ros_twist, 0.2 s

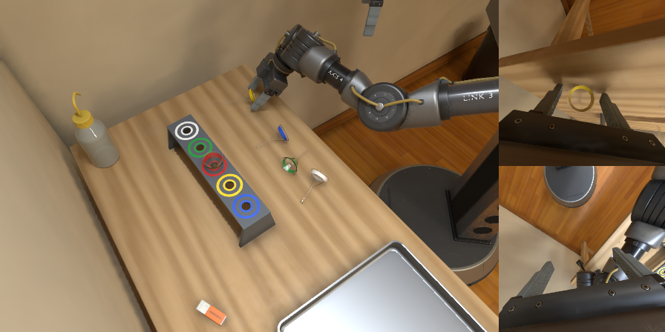R 457 17 293, 0 0 -100, 0 100 0, 110. L 720 28 21, 58 13 -81, -23 97 0, 70. Camera 589 790 802, 12 -55 -83, -99 -14 -4

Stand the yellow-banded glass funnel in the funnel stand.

right_twist: {linear: {x: 0.000, y: 0.000, z: 0.000}, angular: {x: 0.00, y: 0.00, z: 0.00}}
right_gripper: {position: 0.110}
left_twist: {linear: {x: 0.003, y: 0.000, z: -0.001}, angular: {x: 0.00, y: 0.00, z: 0.00}}
left_gripper: {position: 0.070}
